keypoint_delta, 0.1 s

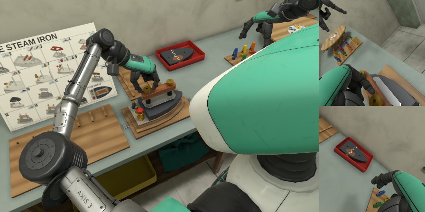R 322 413 652, 0 100 1, -45 -1 89, 96, tips 15 -12 123, 24 106 124, 6 106 125, -10 40 66, -21 39 59. L -52 502 531, 5 100 2, -97 6 -24, 19, tips 15 -23 124, 15 -70 125, 6 -45 69, -10 -41 61, -22 -40 55. Base. Camera 655, -1 75 67, 100 2 0

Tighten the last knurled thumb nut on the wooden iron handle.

R500500500t501499500m500500500r500500500l500500500 L501500499505500496490501510t500500500i499500500m500501504r500502503l501501503 B500500500
